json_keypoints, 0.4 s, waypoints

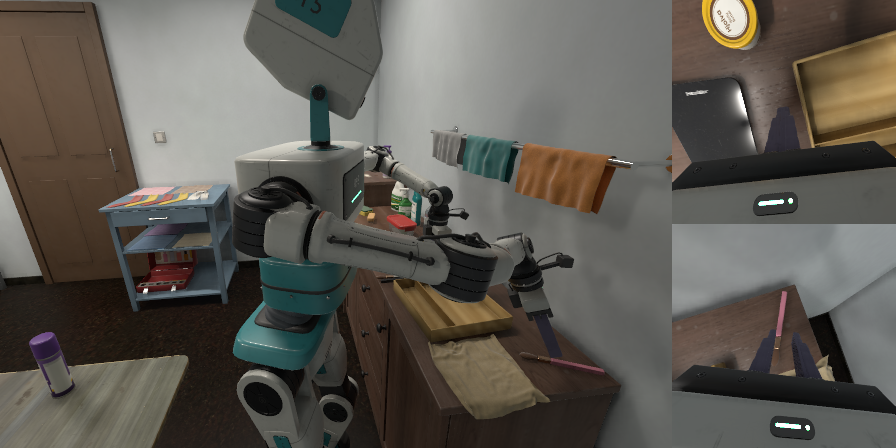R 605 40 58, 45 -4 -89, -8 -100 0, 30. L 343 394 49, 0 0 -100, 34 -94 0, 0. Base. Camera 291 -664 588, -26 90 -35, 96 27 -2
{"right": {"points": [551.0, 44.5, 165.7, 606.6, 64.9, 58.4, 602.5, 15.0, 58.5]}, "left": {"points": [343.3, 393.3, 168.8, 346.8, 384.5, 48.7, 339.9, 403.3, 48.8]}, "base": [0.0, 0.0, 0.000]}

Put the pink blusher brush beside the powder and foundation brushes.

{"right": {"points": [567.5, 50.2, 150.5, 623.0, 70.6, 43.2, 619.0, 20.8, 43.3]}, "left": {"points": [341.7, 393.0, 135.6, 344.0, 383.6, 15.5, 337.3, 402.5, 15.6]}, "base": [0.0, 0.0, 0.001]}
